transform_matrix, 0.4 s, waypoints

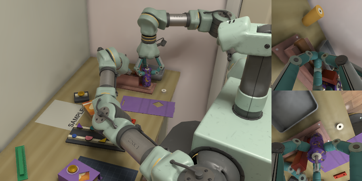R 481 -375 76, 0 0 -100, -68 74 0, 32, tips 0 -24 132, 21 12 132, -20 12 132. L 580 -350 85, 21 -78 -58, 16 -56 81, 0, tips 0 10 146, 7 0 146, -6 -1 146. Base. Camera -25 615 744, 41 -72 -56, -86 -50 2
right matrix: -0.737 -0.676 0.000 0.481 -0.676 0.737 0.003 -0.375 -0.002 0.003 -1.000 0.076; gripper: 0.032; thumb: 0.000 -0.024 0.132; index: 0.021 0.012 0.132; middle: -0.020 0.012 0.132
left matrix: 0.964 0.155 0.214 0.580 0.264 -0.563 -0.783 -0.350 -0.001 0.812 -0.584 0.085; gripper: 0.000; thumb: 0.000 0.010 0.146; index: 0.007 0.000 0.146; middle: -0.006 -0.001 0.146
base: 0.000 0.000 0.000

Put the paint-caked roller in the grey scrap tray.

right matrix: -0.737 -0.676 0.000 0.481 -0.676 0.737 0.003 -0.374 -0.002 0.002 -1.000 0.085; gripper: 0.017; thumb: 0.000 -0.017 0.128; index: 0.007 0.005 0.124; middle: -0.008 0.005 0.125
left matrix: 0.964 0.160 0.211 0.579 0.265 -0.566 -0.780 -0.350 -0.006 0.808 -0.589 0.080; thumb: 0.000 0.006 0.144; index: 0.003 -0.001 0.144; middle: -0.002 -0.002 0.144
